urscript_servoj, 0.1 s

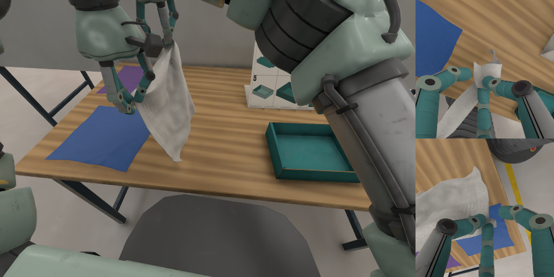R joints 117 -20 -73 65 -119 134 94, 360 203 1080, 1 0 -100, -62 79 0, 16, tips 0 -6 145, 26 15 146, -7 9 146. L joints 127 27 -102 70 -110 120 -28, 576 198 1122, 19 0 -98, 86 -49 17, 15, tips 0 5 144, 25 -15 146, -9 -8 145. Torso joints 246. Base. Head 9 49. Camera 103 14 1278, 65 10 -75, 15 -99 0
servoj([2.0482, -0.3467, -1.2814, 1.1394, -2.0798, 2.3364, 1.6428]) # right
rq_move(227) # right
set_thumb([0.000, -0.006, 0.145]) # right
set_index([0.026, 0.015, 0.146]) # right
set_middle([-0.007, 0.009, 0.146]) # right
servoj([2.2115, 0.4748, -1.7873, 1.2258, -1.9190, 2.0971, -0.4960]) # left
rq_move(228) # left
set_thumb([0.000, 0.005, 0.144]) # left
set_index([0.025, -0.015, 0.146]) # left
set_middle([-0.009, -0.008, 0.145]) # left
set_torso([0.246])
set_base([0.000, 0.000, 0.0000])
set_head([0.1493, 0.8492])

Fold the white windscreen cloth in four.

servoj([2.0360, -0.3381, -1.2798, 1.1616, -2.0850, 2.3351, 1.6679]) # right
rq_move(253) # right
set_thumb([0.000, 0.000, 0.142]) # right
set_index([0.026, 0.016, 0.146]) # right
set_middle([-0.001, 0.000, 0.141]) # right
servoj([2.2047, 0.4762, -1.7826, 1.2367, -1.9200, 2.0903, -0.4821]) # left
rq_move(255) # left
set_thumb([0.000, -0.002, 0.141]) # left
set_index([0.026, -0.015, 0.147]) # left
set_middle([-0.001, 0.000, 0.140]) # left
set_base([0.000, 0.000, -0.0002])
set_head([0.1522, 0.8499])
